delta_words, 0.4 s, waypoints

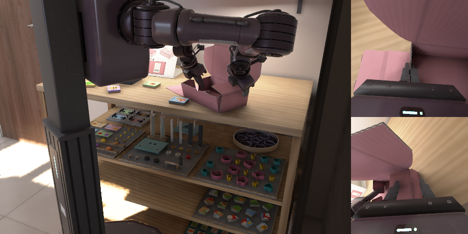R 257 419 1237, 18 72 67, 49 52 -70, 55. L 116 466 1422, 42 85 32, 61 0 -79, 2. Base. Camera 506, 0 40 92, 100 0 0

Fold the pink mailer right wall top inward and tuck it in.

R left 7 up 2 away 12 tipaway 1 L down 2 away 1 tipaway 0 close 2 B500500500
